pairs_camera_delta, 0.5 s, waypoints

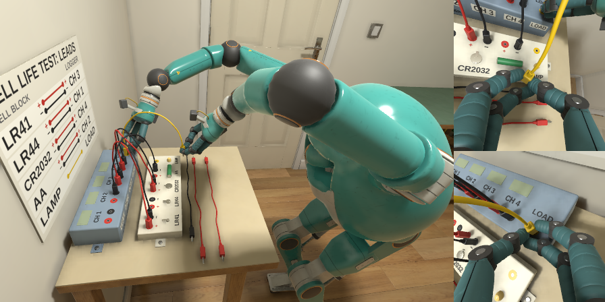R -305 -11 785, -36 93 -8, -70 -21 68, 0, tips 0 -9 144, 12 15 147, -12 -2 142. L -122 -11 761, -71 51 49, -13 -77 62, 0, tips 0 7 144, 12 -14 147, -12 1 144. Base. Camera 526, 8 -83 -55

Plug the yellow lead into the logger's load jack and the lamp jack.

R: position x=+8 y=-27 z=-3 rotation rx=+0.1 ry=+0.0 rz=-0.1 grip=+14 thumb thumb_x=+0 thumb_y=-6 thumb_z=+1 index index_x=+0 index_y=+4 index_z=-1 middle middle_x=+0 middle_y=+14 middle_z=+4 | L: position x=-30 y=-4 z=+24 rotation rx=-4.0 ry=-1.4 rz=+1.5 thumb thumb_x=+0 thumb_y=-12 thumb_z=-6 index index_x=+0 index_y=+14 index_z=-6 middle middle_x=+0 middle_y=+7 middle_z=-4 | base forward=+0 left=+0 turn_left=+0.0
